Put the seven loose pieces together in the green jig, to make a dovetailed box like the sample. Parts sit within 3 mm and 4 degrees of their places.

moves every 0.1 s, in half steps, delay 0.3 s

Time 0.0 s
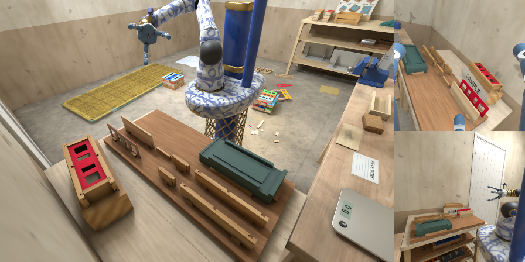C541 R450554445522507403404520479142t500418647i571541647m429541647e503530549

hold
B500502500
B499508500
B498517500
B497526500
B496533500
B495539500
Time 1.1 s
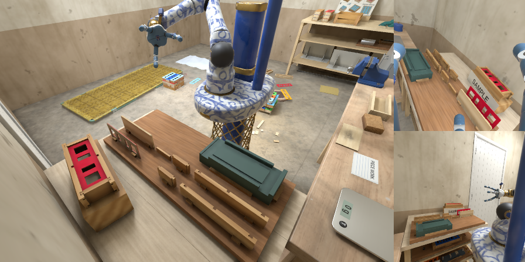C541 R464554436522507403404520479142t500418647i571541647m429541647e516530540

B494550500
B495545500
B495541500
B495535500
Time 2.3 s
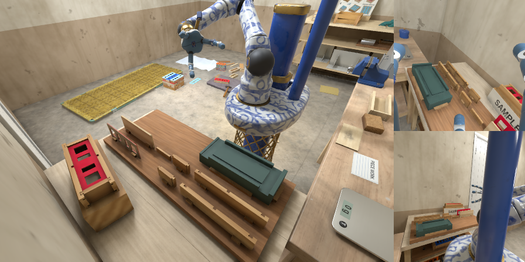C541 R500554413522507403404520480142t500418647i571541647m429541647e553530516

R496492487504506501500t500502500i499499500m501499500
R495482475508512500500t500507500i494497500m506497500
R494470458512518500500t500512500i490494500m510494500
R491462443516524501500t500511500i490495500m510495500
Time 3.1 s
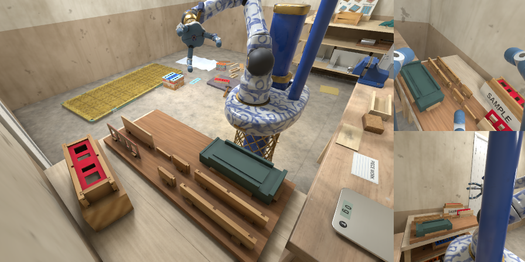C541 R497547402508518402402520496123t500430647i560535647m440535647e558520510

R486464424513536507500t500506500i491495500m509495500
R484468426511536508500t500507500i491495500m509495500
R486474426510538510500t500508500i490495500m510495500
R488480426508538510500t500508500i490494500m510494500
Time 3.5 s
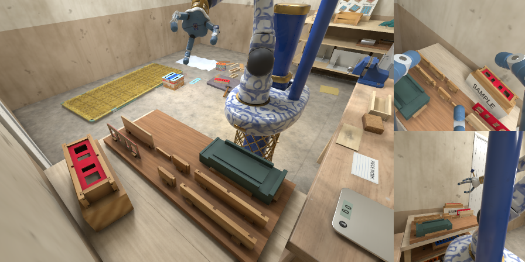C541 R493539387483532407404516523103t500437647i550529647m450529647e567507496

R490488427504540511500t500508500i490494500m510494500
R490496427502540511500t500508500i490494500m510494500
R493508429500538510500t500508500i489494500m511494500
R497518430496538509500t500511500i489494500m511494500
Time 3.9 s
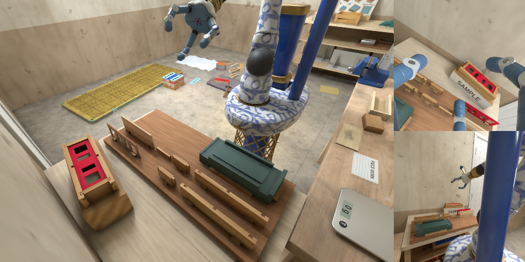C541 R490534371457537418413508549080t500447647i539523647m461523647e574498481

R502528435493540507500t500512500i490494500m510494500
R506538438491540504500t500513499i495497499m505497499
R511546441489540502500t500513499i496497499m504498499
R515552444490538498500t500503499i495497498m505497498
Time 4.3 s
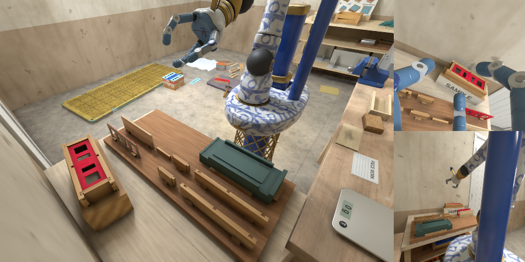C541 R488537357433534433430503571054t500458647i527516647m473516647e577492463

R520556449491538494500t500511496i482490492m518490492
R524560452489536492500t500503500i499500500m500499500
R527562454490536488500i503502502m497502502
R529560457492536486500t500500502m491505504
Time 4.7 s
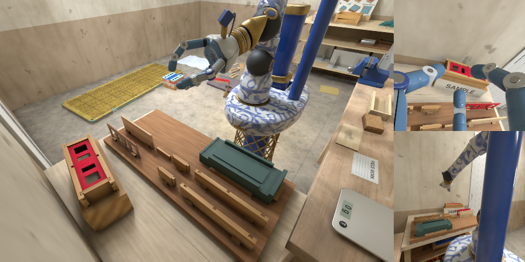C541 R490547346417531453453508588037t500469646i521512646m479512646e568489445

R530560459493536484500t500505499i495497498m506497498
R532560459493534482500t500515494i481489489m520489489
R534558462496532481500t500500501i502501501m498501501
R536558462496534479500t500496502
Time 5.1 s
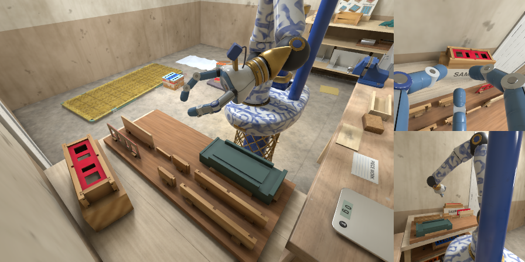C541 R496560337410536474480517596033t500474646i520512646m480512646e555492424

R535556464496534477500
R535554466498530477500
R537554466501530476500i502501500
R537554464501530476500
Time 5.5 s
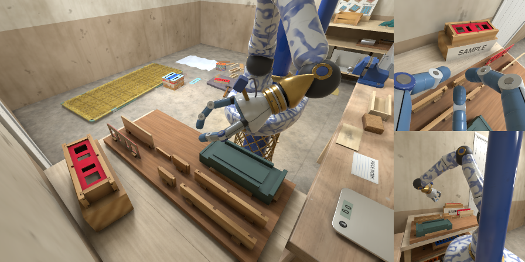C541 R504573330413549496507521597027t500477646i518510646m482510646e549501405

R537552466501530476500
R537552468501530476500
R537552468501530474500
R535550468503528474500
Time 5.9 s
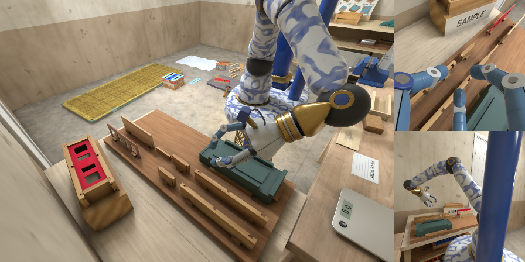C541 R512585323424563515533517593033t500475646i521512647m479512647e546512389

R532546471503526476500
R527538475502522480500
R520528481503516486500
R512520490502510490500
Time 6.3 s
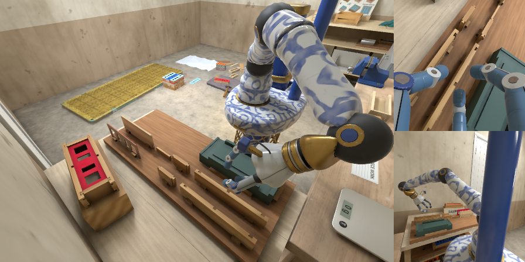C541 R521596317442575531555507584034t500475646i521512646m479512647e546526377

R507510497
hold
hold
hold
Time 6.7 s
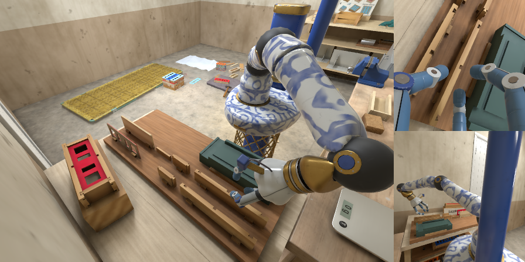C541 R526602314454580539564500577034t500475646i521512646m479512647e547538370

hold
R498498498
hold
hold
hold
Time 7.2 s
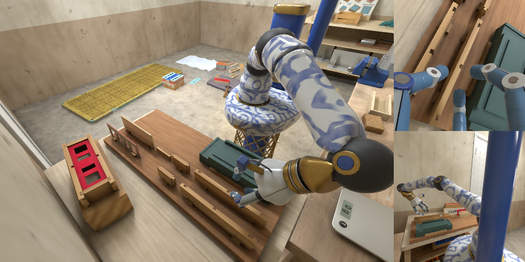C541 R526602314454580538564500577034t500475646i521512646m479512647e547538370

R501512506
R502526511
R501540515502502500500
R503548515
R501548515
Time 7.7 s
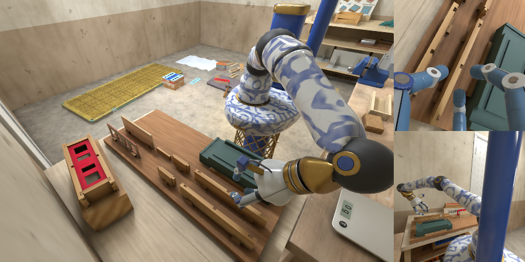C541 R526603314454580538564500577034t500475646i521512646m479512647e546538370

R497544514502500498500
R496538509
R495532507t500502500i498499500m503498500
R495526507t500505500i496498500m505497500
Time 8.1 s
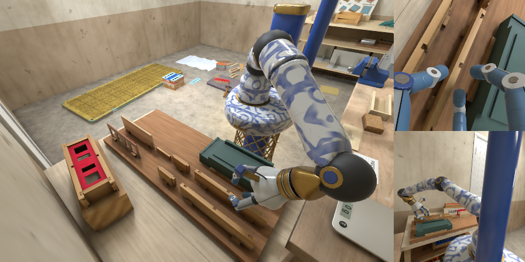C541 R526613317454579540564499577034t500475646i521512646m479512647e545539370

R495522505
R498512502t500505500i496498500m505497500
Rt500505500i496498500m505497500
Rt500505500i496498500m505497500
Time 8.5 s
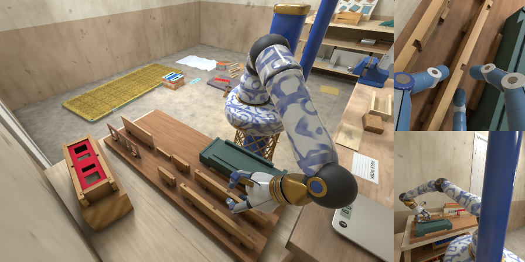C541 R525620319454579541564498576030t500477646i520511647m480511647e543541369

R500500500t500505500i496497500m505497499
Rt500499500i496497500m501499499
Rt500506498i493496497m508495496
Rt500518490i480488486m522487485
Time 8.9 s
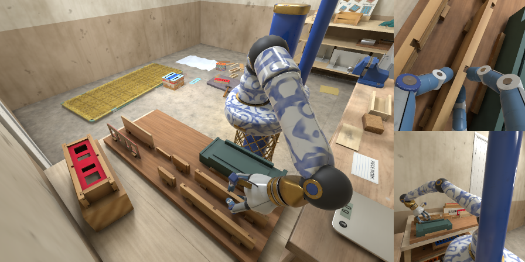C541 R524621319454579540564498576019t500482647i515509647m486508647e543542369

Rt500530481i470482474m532481473
Rt500533478i471481473m530479471
Rt500532478i472481474m526479475
Rm525479475
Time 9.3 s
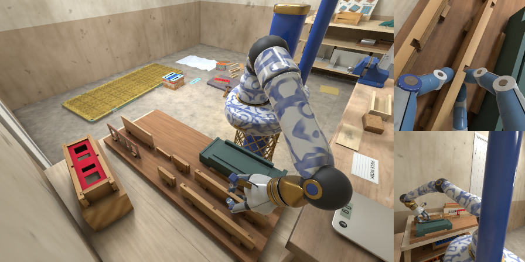C541 R524622319454579540564498576009t500483647i509507645m492507645e543542369

hold
Rt500531479m525478475
hold
hold
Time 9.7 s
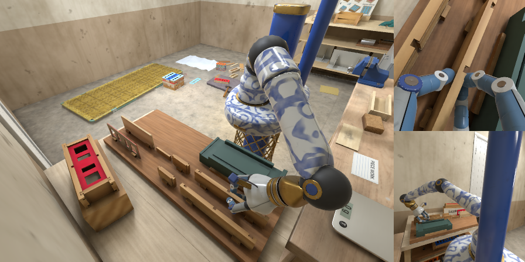C541 R524622319454579540564498576005t500485646i506506643m495506643e543542369

Rm524477475
hold
R502500502
Rt501531479m523476476
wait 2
R500480500t501532478m523476476
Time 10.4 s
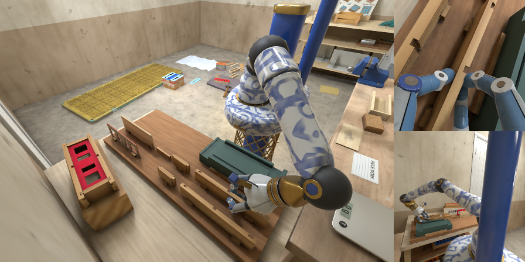C541 R524622319454579540564498577005t500485646i505506643m495506643e543542369

R502460502500500500500
R501436504500494500500t501532478m522475476
R501426506500486500500
R502440511500476500500t501532478
R503462515500466500500t501532478
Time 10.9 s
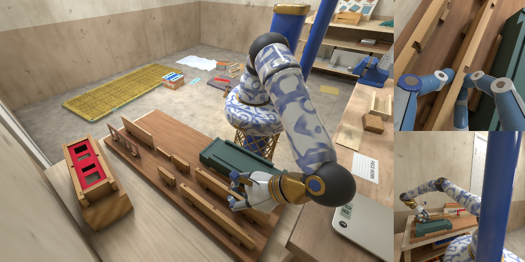C541 R525618319454579540564498577005t500485646i505506643m495506644e543539370

R505476517502462502500t501532478m522475477
R505480517502462502500t502532478m521475477
R503486515500462500500t502532478
R503492515500462500500t502532477
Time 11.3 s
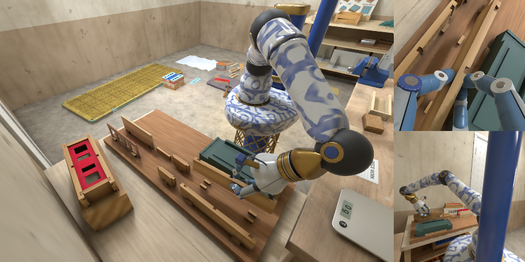C541 R525606321448579531550499587005t500484646i504506643m494505644e543528377

R503494515500460500500t502532477m521475477
R504494513500460500500t502532477
R502496513500460500500t502532477e491468539
R502498511500462500500t502533477m520474478
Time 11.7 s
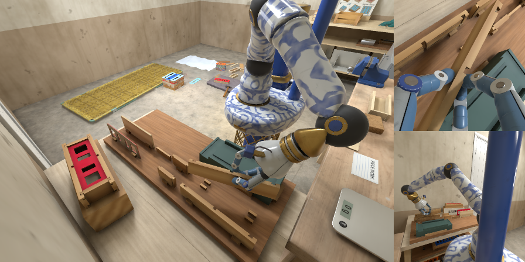C541 R525603324440579515523499597005t500484646i504506643m494505644e543517385

R500498510500462500500t502533477
R500498508500460500500t502533477
R500498508500460498500t502533477
R500500508502462498500t502533476
